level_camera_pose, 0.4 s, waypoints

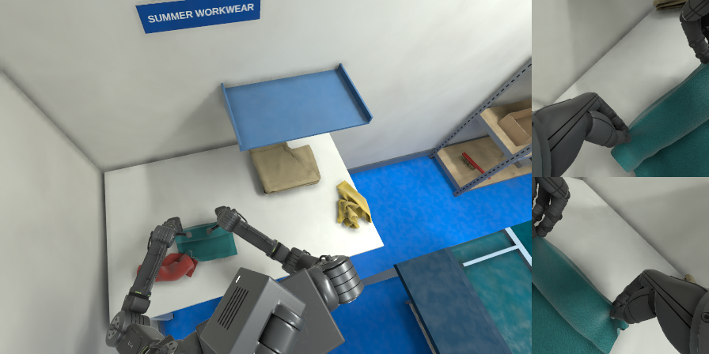R -130 1159 388, -2 99 -14, -37 13 92, 0, tips 12 31 106, 16 44 106, 3 43 107, -11 38 102, -23 40 92. L -297 1159 343, 10 99 -11, 22 -13 -97, 0, tips 11 -30 106, 14 -41 105, 4 -43 106, -11 -38 102, -23 -40 92. Base. Camera 1214, 5 88 47, 100 -6 0
R467790347498599486463513592000t500500500i500500500m500500500r500500500l500500500 L426790336510599489522487403000t500500500i500500500m500500500r500500500l500500500 B500500500

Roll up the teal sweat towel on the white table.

R466787352493600499460498592000t503523490i501488496m501492495r500501500 L424787340506600504521503402000t504476491i502511495m500507497l500499500
